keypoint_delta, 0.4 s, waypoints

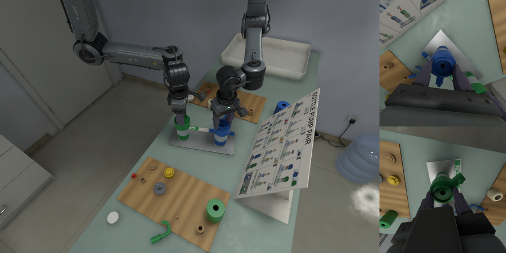R -56 582 553, 0 100 0, 13 0 99, 50. L 110 582 516, 0 100 0, -93 0 -36, 50. Base. Camera 724, -3 76 65, 100 4 0

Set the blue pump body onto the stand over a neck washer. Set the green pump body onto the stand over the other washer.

R500500501476500493524500507 L500501501483500518516500482 B500500500
